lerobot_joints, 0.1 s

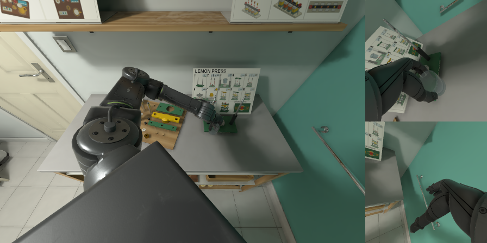R joints 133 57 -118 114 -97 68 -122, 520 -229 406, 0 0 -100, 100 0 0, 81, tips 13 -10 103, 18 89 104, 3 90 105, -11 90 102, -24 88 86. L joints 69 61 -98 114 32 -52 70, 497 231 108, -1 0 -100, -100 9 1, 51, tips 13 -9 105, 20 -72 106, 5 -72 105, -8 -36 47, -18 -35 42. Torso joints 817. Base. Head 48 52. Camera 104 56 661, 41 46 -79, 74 -67 0
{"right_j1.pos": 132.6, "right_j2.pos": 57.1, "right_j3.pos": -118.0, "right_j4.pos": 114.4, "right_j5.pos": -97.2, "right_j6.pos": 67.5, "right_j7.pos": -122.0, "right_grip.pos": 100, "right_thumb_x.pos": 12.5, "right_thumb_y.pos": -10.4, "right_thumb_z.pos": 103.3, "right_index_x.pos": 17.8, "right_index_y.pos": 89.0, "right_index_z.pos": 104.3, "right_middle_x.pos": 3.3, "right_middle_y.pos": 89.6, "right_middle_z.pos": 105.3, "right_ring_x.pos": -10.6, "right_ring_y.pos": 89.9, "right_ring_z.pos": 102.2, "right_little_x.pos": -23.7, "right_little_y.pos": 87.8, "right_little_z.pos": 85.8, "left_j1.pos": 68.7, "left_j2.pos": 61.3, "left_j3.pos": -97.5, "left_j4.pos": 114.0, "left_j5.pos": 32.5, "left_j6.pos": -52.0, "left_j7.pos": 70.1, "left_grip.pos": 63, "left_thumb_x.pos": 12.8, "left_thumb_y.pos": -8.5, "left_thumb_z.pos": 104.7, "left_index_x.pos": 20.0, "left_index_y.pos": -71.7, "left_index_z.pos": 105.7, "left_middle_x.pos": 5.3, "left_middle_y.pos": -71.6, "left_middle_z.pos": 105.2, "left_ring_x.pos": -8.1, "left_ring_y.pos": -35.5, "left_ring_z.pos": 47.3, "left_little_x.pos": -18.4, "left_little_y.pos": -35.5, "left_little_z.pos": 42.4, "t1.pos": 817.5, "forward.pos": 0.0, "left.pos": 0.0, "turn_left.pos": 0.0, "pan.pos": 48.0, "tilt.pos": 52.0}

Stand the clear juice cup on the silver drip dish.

{"right_j1.pos": 132.7, "right_j2.pos": 57.1, "right_j3.pos": -117.9, "right_j4.pos": 114.3, "right_j5.pos": -97.0, "right_j6.pos": 67.6, "right_j7.pos": -122.1, "right_grip.pos": 100, "right_thumb_x.pos": 12.5, "right_thumb_y.pos": -10.3, "right_thumb_z.pos": 103.3, "right_index_x.pos": 17.8, "right_index_y.pos": 89.0, "right_index_z.pos": 104.3, "right_middle_x.pos": 3.3, "right_middle_y.pos": 89.6, "right_middle_z.pos": 105.3, "right_ring_x.pos": -10.6, "right_ring_y.pos": 89.9, "right_ring_z.pos": 102.2, "right_little_x.pos": -23.7, "right_little_y.pos": 87.8, "right_little_z.pos": 85.8, "left_j1.pos": 71.6, "left_j2.pos": 52.6, "left_j3.pos": -96.9, "left_j4.pos": 101.0, "left_j5.pos": 36.8, "left_j6.pos": -54.2, "left_j7.pos": 72.6, "left_grip.pos": 44, "left_thumb_x.pos": 13.3, "left_thumb_y.pos": -19.5, "left_thumb_z.pos": 103.8, "left_index_x.pos": 19.6, "left_index_y.pos": -66.5, "left_index_z.pos": 105.7, "left_middle_x.pos": 5.3, "left_middle_y.pos": -64.3, "left_middle_z.pos": 104.2, "left_ring_x.pos": -8.2, "left_ring_y.pos": -35.2, "left_ring_z.pos": 47.7, "left_little_x.pos": -18.1, "left_little_y.pos": -35.5, "left_little_z.pos": 42.3, "t1.pos": 816.4, "forward.pos": 0.0, "left.pos": 0.0, "turn_left.pos": 0.0, "pan.pos": 48.0, "tilt.pos": 52.0}
